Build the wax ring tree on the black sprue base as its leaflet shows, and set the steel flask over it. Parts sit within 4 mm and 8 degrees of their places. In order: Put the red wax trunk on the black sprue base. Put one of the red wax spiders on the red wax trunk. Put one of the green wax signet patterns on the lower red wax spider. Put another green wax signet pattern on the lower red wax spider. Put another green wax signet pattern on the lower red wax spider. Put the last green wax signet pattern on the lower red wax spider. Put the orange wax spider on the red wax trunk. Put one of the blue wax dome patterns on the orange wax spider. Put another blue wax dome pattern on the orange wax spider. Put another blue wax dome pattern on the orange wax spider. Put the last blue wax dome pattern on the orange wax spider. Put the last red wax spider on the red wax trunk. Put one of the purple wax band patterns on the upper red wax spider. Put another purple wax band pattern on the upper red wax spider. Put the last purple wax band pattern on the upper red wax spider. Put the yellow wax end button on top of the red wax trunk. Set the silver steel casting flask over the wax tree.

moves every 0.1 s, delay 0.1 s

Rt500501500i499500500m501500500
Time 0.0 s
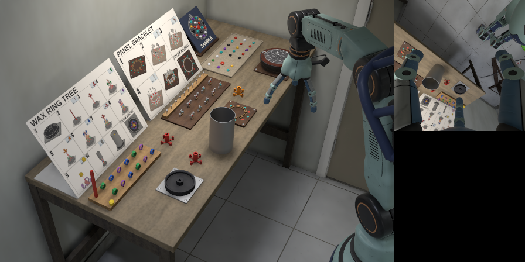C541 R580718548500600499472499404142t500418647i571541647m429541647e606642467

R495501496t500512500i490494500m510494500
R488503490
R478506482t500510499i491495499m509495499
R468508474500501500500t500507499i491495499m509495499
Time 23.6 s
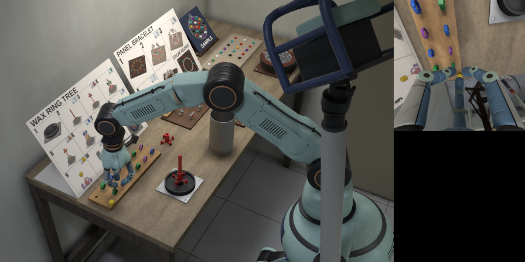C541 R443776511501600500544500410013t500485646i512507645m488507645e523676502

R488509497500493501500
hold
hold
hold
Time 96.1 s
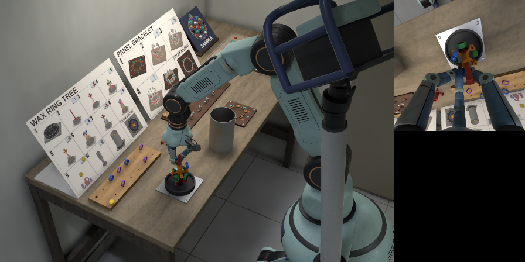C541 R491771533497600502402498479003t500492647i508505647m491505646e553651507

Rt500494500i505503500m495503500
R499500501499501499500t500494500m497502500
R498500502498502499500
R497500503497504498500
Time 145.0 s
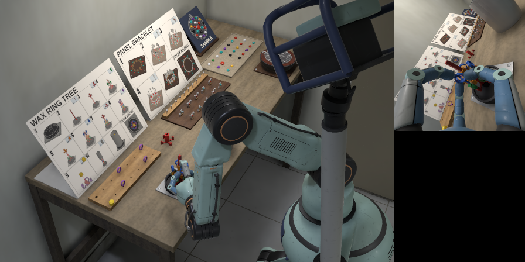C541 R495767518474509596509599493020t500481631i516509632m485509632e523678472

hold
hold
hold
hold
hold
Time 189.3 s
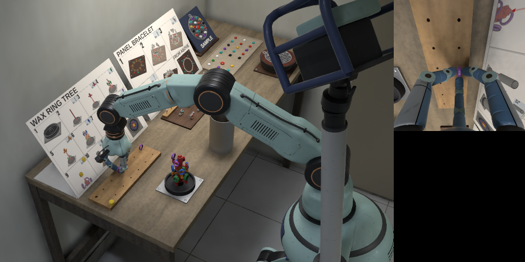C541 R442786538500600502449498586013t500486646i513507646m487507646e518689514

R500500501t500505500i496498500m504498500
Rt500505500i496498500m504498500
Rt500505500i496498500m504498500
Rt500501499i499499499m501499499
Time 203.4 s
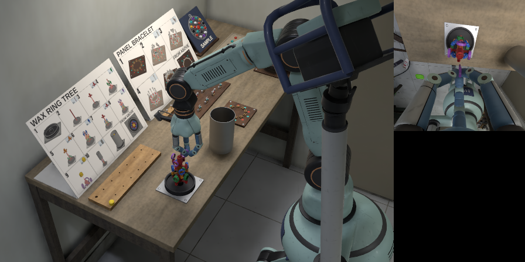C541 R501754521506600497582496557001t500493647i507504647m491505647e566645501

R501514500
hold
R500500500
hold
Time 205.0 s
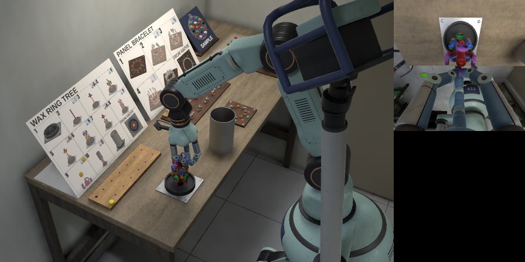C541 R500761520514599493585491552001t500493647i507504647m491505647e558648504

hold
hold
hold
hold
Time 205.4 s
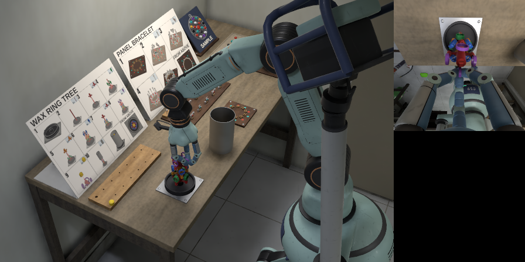C541 R500761520514599493585491552001t500493647i507504647m491505647e558648504

hold
hold
hold
hold
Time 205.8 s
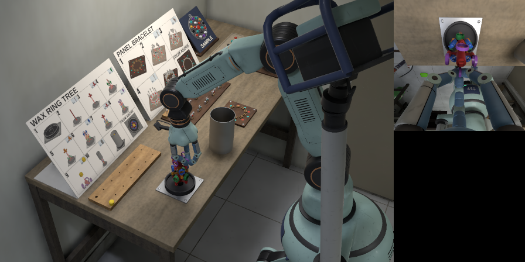C541 R500761520514599493585491552001t500493647i507504647m491505647e558648504

R501502501
R501503501t500501499i499500499
R501503501t500501500i499500500m501500500
R501501500t500499500i501501500m499501500
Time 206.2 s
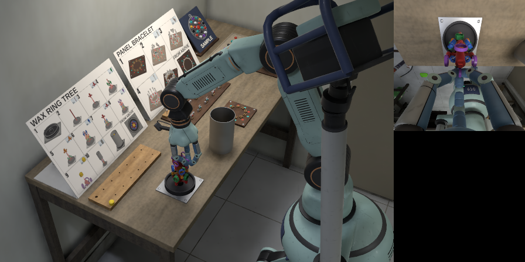C541 R500762521514599493585491552001t500493647i507504647m491505647e558648504

Rt500496500i503501500m497502500
R501500499t500494500i505502500m495502500
R502500499501498502500t500493500i505502500m496502500
R502500499501496504500t500496500i503502500m499500500
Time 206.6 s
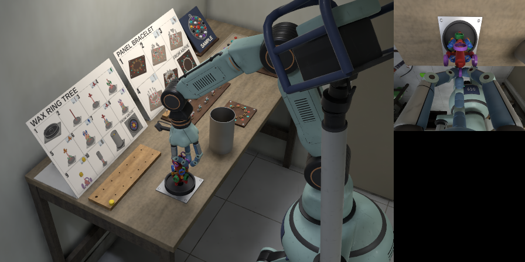C541 R501762521514599493585491552009t500488647i510506647m488507647e558648504

R504499498502492507500
R505499498503488511500
R505499501505483515500
R504499504507480517500t500502500i499499500m501500500
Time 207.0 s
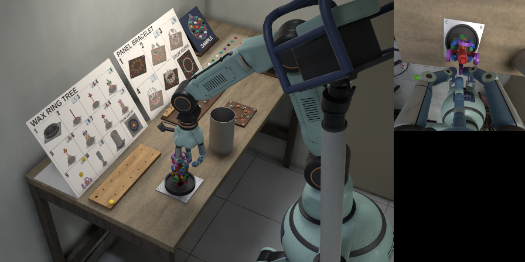C541 R502762520501600498577500564013t500486647i512507647m487507647e564645502

R505500506506485517500t500502499i498499499m502499499
R506500506504492515500i499499500m501500500
R506500507502497510500t500502499i498499499m502499499
R504500507501500505500
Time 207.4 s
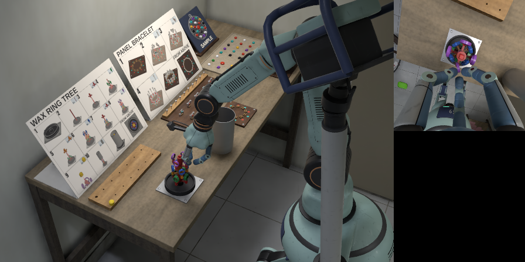C541 R503762523478598504562511578010t500488646i511506647m489507646e575641498

R502500507501503502500t500501500
R502500503500507500500
R501500495499514496500
R499500487497520493500t500499500i501501500m499501500
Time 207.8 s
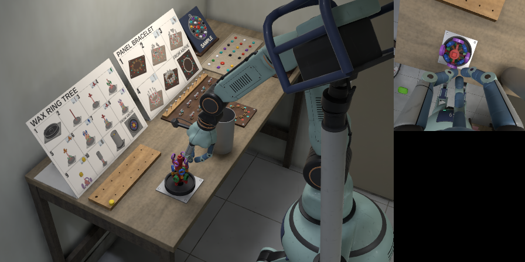C541 R505762524477597506568512573007t500489646i510506646m490506646e577641498

R496500486497521493500t500501500i499500500m500500501
R493499489497519494500t500501500i499500500m500500501
R493500494498511496500i500499500m501500500
R495500499499504498500t500499501i500500501
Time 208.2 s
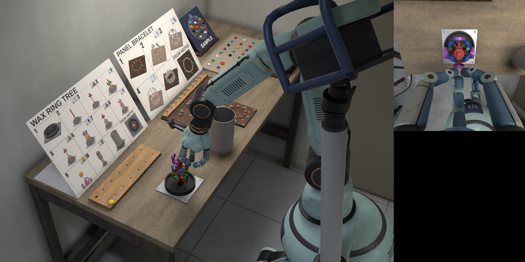C541 R503762520488599507586507551007t500489646i510506646m489506647e573642498

R497500502m501500500
R498500502t500499500
hold
hold
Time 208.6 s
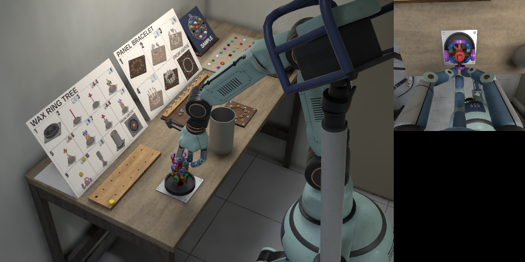C541 R502762520489599507587506549007t500488647i510506647m490506646e571642499

hold
hold
hold
R505495497
R509490495500498500500t500494500i505503500m494503500
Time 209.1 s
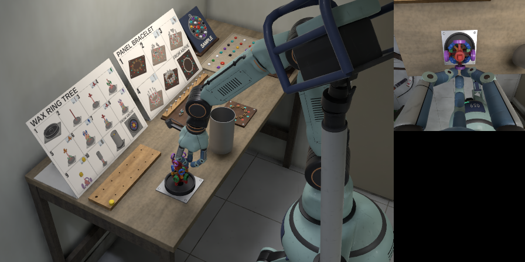C541 R502762520489599507587506549007t500488646i510506647m490506647e571642499

R507483496500492498500t500489500i510505500m490505500
R501478499499485496500i509505500
R495476503499476494500
R490477506499469492500
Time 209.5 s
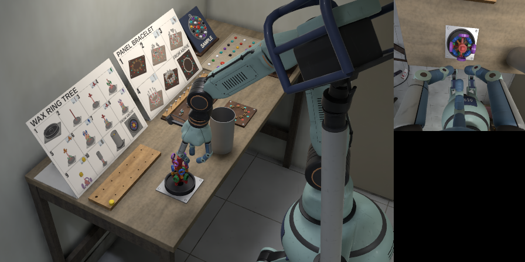C541 R504754519492600505578503563027t500478646i518511647m482510646e577641497

R490482506498473493500
R493488505498481495500
R497494502499490498500
hold
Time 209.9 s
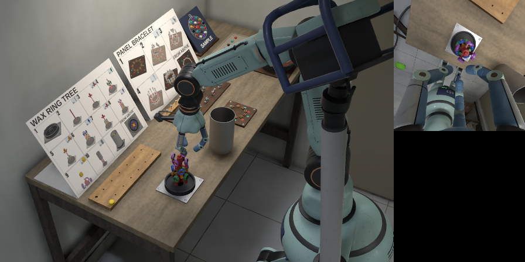C541 R500747521499600501551500586029t500477646i520511647m481511647e574642498

hold
hold
R490504497500499500500t500501500i498499499m501499500
R479508494500498500500
R464512489500496500500
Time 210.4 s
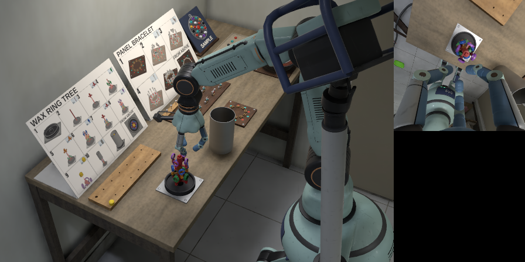C541 R499747520499600501550500587029t500478646i519511647m481511647e572642499

R453515485500494500500i500500501
R448518484500494500500
R447520484500494501500
R447524483500493501500
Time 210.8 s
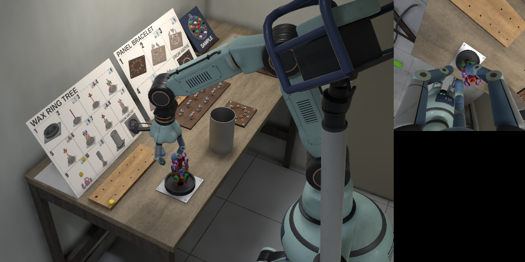C541 R481753515500600501543499590027t500478646i519511647m481510647e555649501

R449528484500493501500i500500499
R451532485500493501500
R452534485500493501500
R454534485500494501500
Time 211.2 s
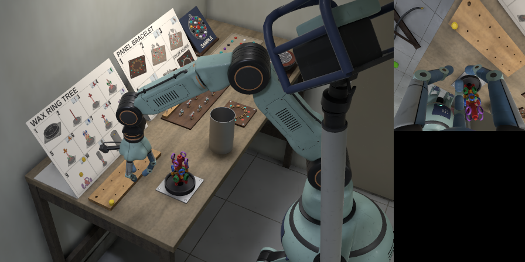C541 R461763509500600501535499594027t500478646i518511647m481510647e535663500

R457532487500494501500
R466525490500495501500
R477517493500497501500
R489508497
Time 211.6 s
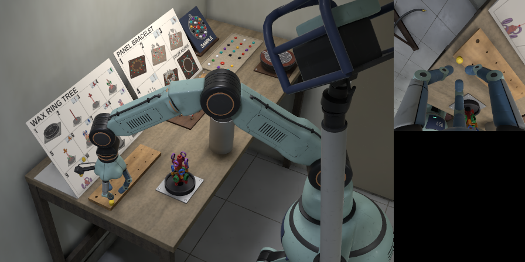C541 R441778502501600501526499597027t500478646i519511646m481510647e520680498

hold
hold
R500500500
R500501500
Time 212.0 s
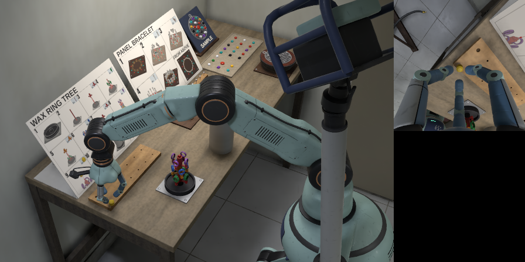C541 R438780501500600501525499597027t500478646i519511646m481510647e518683497

R502508501
R504515502
R503518502
R501516501
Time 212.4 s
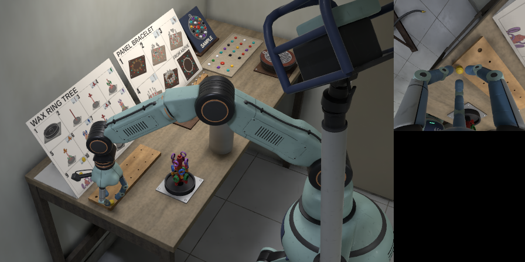C541 R439784502500600501525499597027t500478646i519511646m481510647e517684498

R501510500
hold
hold
Rt500505500i497498500m504498500
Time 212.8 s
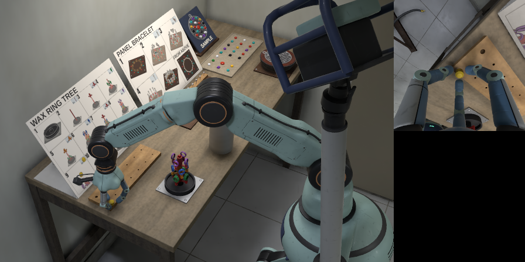C541 R439788502500600501525499597027t500478646i519511646m481510647e516685498

hold
Rt500505500i497498500m504498500
Rt500505500i496498500m505498500
Rt500505500i496498500m504498500
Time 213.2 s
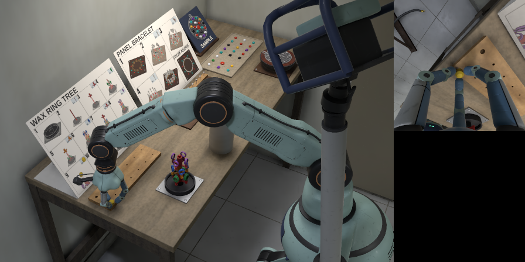C541 R439787502500600501525499597018t500484646i516509646m485508647e516685498

Rt500505500i496498500m505497500
Rt500502499i498499499m503498498
Rt500504497i494496496m507496495
Rt500506496i492495495m509495494
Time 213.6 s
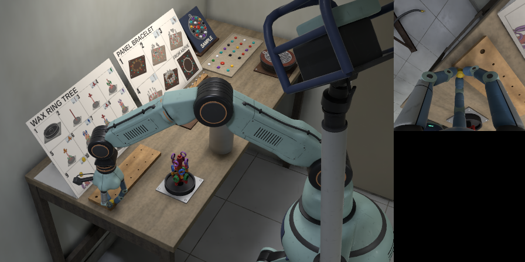C541 R439787502500600501525499597014t500486647i514508647m488507647e516685498

Rm508496496
hold
hold
R500490500500499500500
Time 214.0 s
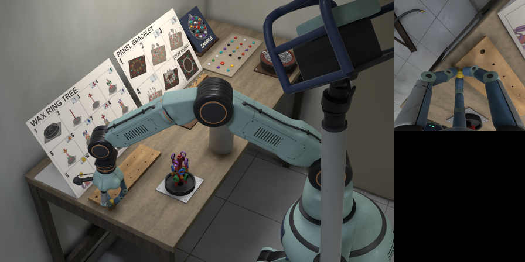C541 R439787502500600501525499597012t500487646i513508646m488507646e516685498

R503479501500497500500
R513472506500490500500
R524470511500481500500
R534468516500472500500
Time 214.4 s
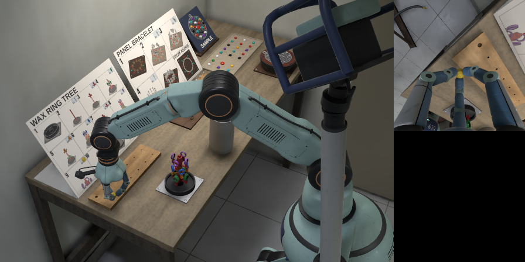C541 R443779504499600501514499599012t500487646i513508646m488507646e520680498

R541468518500465499500
R544468519501463499500
R545468520501462499500
R545468520500462499500
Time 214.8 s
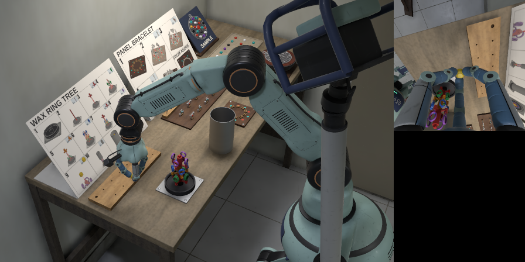C541 R460765511498600501464499593012t500487646i513508646m488507646e535663501

R545469521500463498500
R546473522501463498500
R547478521501463499500
R543485519501467499500
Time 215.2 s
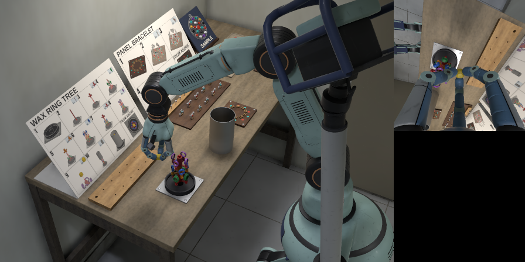C541 R480752520499600500420499560012t500487646i513508646m488507646e553650502

R536494517501473498500
R522505511501481498500
R510511506500488499500
R503509502500494499500
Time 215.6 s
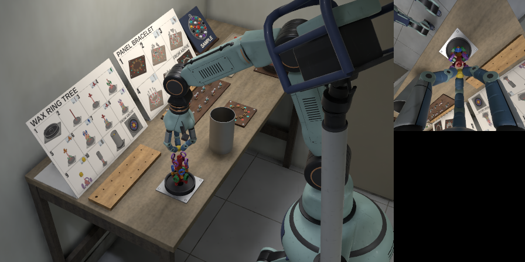C541 R493751526499600501404499528012t500487646i513508646m488507646e565645502

hold
hold
hold
R500504498
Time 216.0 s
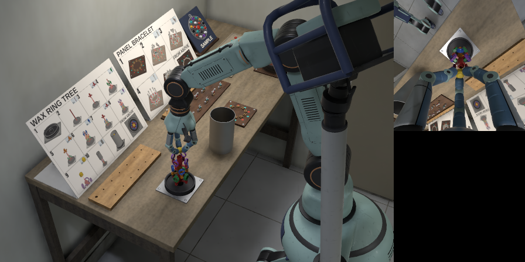C541 R494753526500600501403500524012t500487646i513508646m488507646e564645502

R500507496500500501500
R500507497
R500506498
R500506499
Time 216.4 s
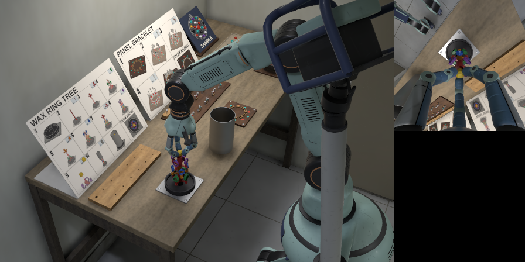C541 R494755525499600501403499524012t500487646i513508646m488507646e563646502

R500505500
hold
hold
hold
R500500501500511501500t500504498i494497497m506497497
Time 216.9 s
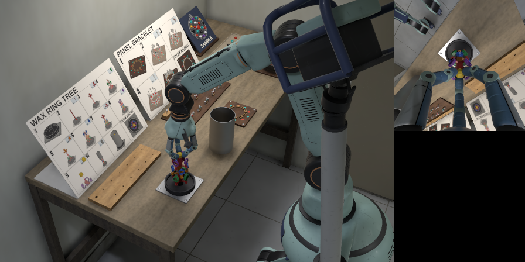C541 R494757525499600501403499524012t500487646i513508646m488507646e563646502

R500501501500522501500t500503499i495497498m505498498
R500501500500526501500t500502499i496498498m504498498
R500500500500527500500
R500500500500528500500i496499498m503498498
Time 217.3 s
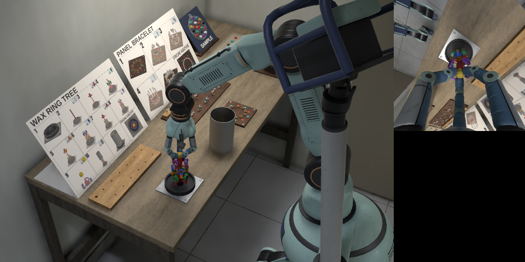C541 R494757525498600501413498549013t500486646i514507646m488508646e563646502

R500500500500526500500i496500499m502497499
R500500499500516500500t500502499m501497499
R500500500500503500500i495501499m501496499
R500500500500488500500t500501500
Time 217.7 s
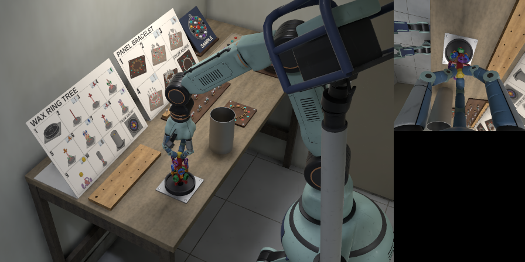C541 R494757525499600502434498575014t500486646i515507646m488509646e563646502

R500500500500477500500i496501499m501496499
R500500500500474500500
R500501501500479500500
R500501501500488500500
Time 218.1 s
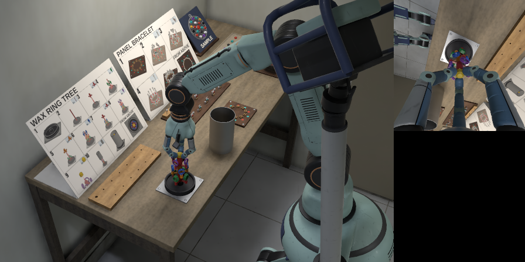C541 R494757525498600501417498555014t500486647i514508646m487507647e563646502

R500501500m503499499
R500501500
hold
hold
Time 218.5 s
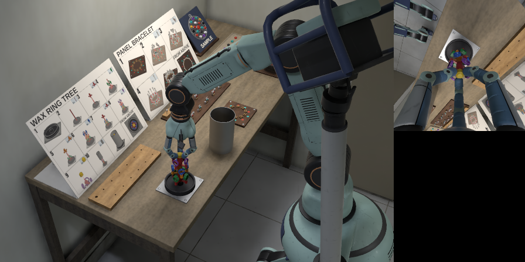C541 R494758525498600501411498546014t500486647i513508646m486507647e563646502

Ri499499499
Rt500501500i499500500m501500500
R500500500t500499500i501501500m499501500
Rt500496500i503502500m497502500
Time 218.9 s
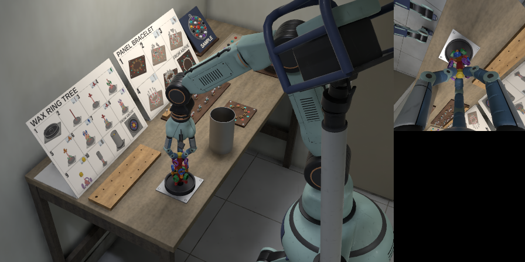C541 R494758525498600501411498546014t500486647i514508646m486507647e563646502

hold
Rt500497500m497501500
Rt500498500i500499500m499501500
Ri500499500
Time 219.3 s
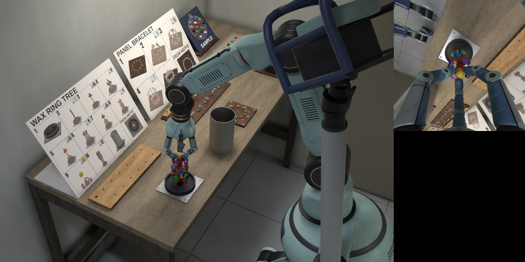C541 R494758525498600501411498546022t500482647i516510646m483509647e563646502

R500499500
hold
R500499500
hold
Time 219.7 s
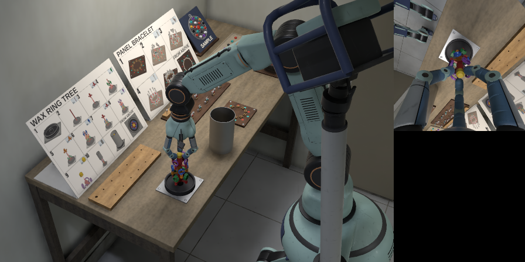C541 R494757525498600501411498546022t500481647i516509646m483509647e563646502

hold
hold
R500493500
R501486500t500496500i504502501m497502500
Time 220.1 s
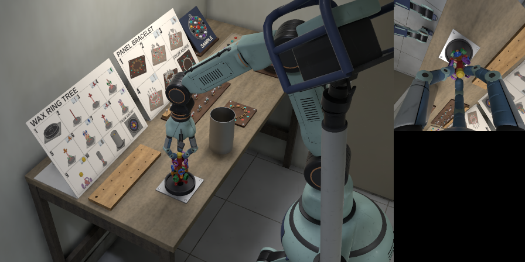C541 R494757525498600501411498546022t500481647i516509646m483509647e563646502

R503483504
R505484510500499499500i503502500
R506490513
R506497513499500499500
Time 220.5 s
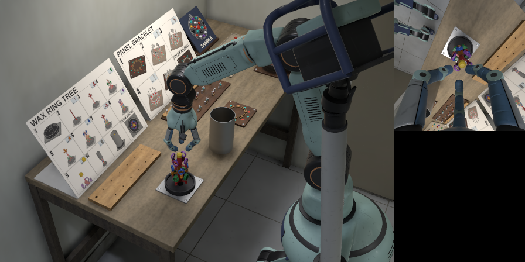C541 R495750528498600501411498545029t500477647i520511647m481511647e566644501

R504500508
hold
hold
hold
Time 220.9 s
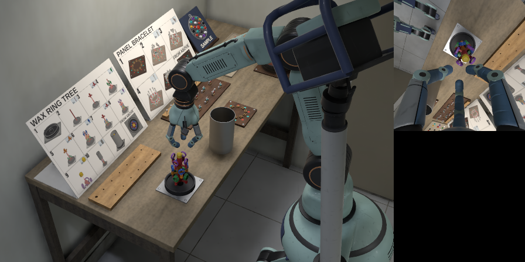C541 R497750531499600500411499546030t500477647i520511646m480511647e567644502

hold
R506500507t500489500i510506500m490506500
R512500516t500477500i520512500m479512500
R520500527t500471500i529517500m471517499
R527500536t500471500i526515500m474515500
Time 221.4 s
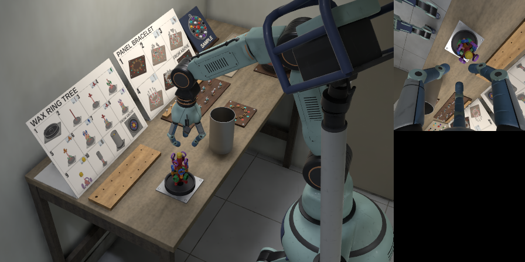C541 R499750534499600500411499546051t500466647i529517647m472516647e568644502

R532501541501500499500m483510499
R533501543t500491499
R533500544
R533500543
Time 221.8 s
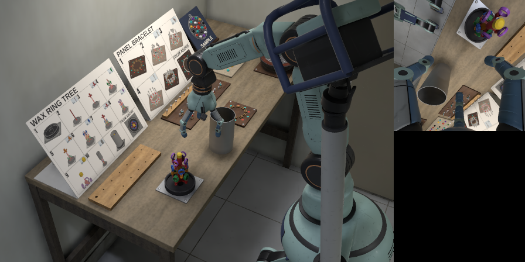C541 R512750551499600500411499546108t500437647i554531647m446531647e571643505

R532501542
R529501539
R523501531
R515501520
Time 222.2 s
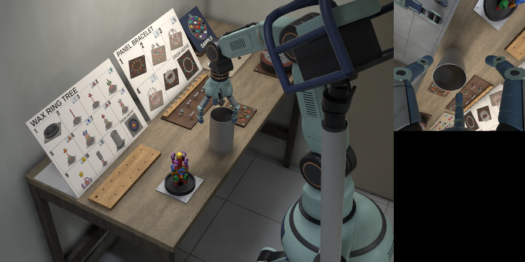C541 R524750566499600500411499546110t500437646i554531647m445531646e572644509

R507500510
R502500503
hold
hold
